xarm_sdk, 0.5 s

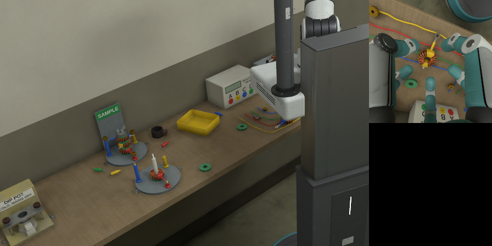R 426 -178 125, 0 1 -100, 22 98 1, 62, tips 0 -39 147, 37 -12 146, 23 31 146, -23 31 146, -37 -12 146. Base. Camera -1180 730 1078, 84 -16 -51, -27 -95 -14
arm.set_servo_cartesian([426.0, -178.2, 124.8, 179.6, -0.1, 167.5])
arm.set_gripper_position(332)
arm.move_thumb(0.0, -39.2, 146.9)
arm.move_index(37.0, -12.2, 146.5)
arm.move_middle(23.1, 30.9, 146.4)
arm.move_ring(-22.9, 31.3, 146.1)
arm.move_little(-36.6, -12.3, 145.9)
base.move(0.0, 0.0, 0.0)

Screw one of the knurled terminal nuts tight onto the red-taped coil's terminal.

arm.set_servo_cartesian([457.4, -300.7, 88.5, 179.9, 0.2, 167.9])
arm.set_gripper_position(331)
arm.move_thumb(0.0, -39.4, 147.0)
arm.move_index(36.8, -12.4, 146.6)
arm.move_middle(23.1, 31.1, 146.3)
arm.move_ring(-23.0, 31.6, 146.1)
arm.move_little(-36.7, -12.4, 145.9)
base.move(-0.1, -0.1, 0.0)
